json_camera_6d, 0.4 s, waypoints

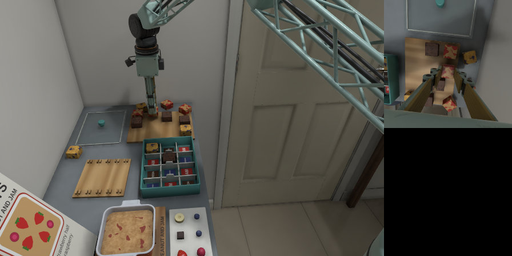R -171 -98 1156, 0 80 60, -7 -59 80, 42. Camera 677, 0 -81 -59
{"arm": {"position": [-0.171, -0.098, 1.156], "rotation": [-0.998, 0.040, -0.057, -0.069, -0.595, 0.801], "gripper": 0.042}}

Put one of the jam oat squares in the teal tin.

{"arm": {"position": [-0.146, -0.109, 1.098], "rotation": [-0.997, 0.046, -0.063, -0.078, -0.634, 0.769], "gripper": 0.040}}
